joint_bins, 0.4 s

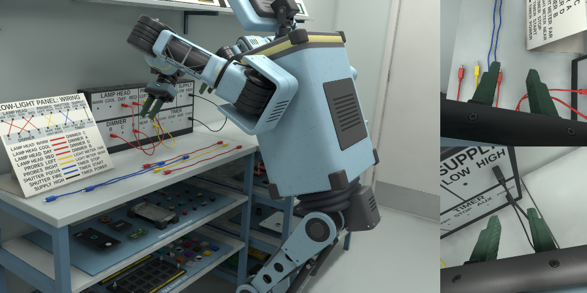R joints 141 41 -115 115 64 -76 -87, 574 -227 1067, 63 -19 -75, -27 -96 2, 36. L joints 140 23 -119 104 95 -103 -25, 482 224 1037, 7 61 -79, 99 -10 1, 36. Torso joints 437. Base. Camera -549 1256 1338, 55 -79 -27, -81 -58 5

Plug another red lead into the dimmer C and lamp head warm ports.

125 103 126 156 134 72 221 83 106 125 119 126 122 138 154 83 128 128 128 128
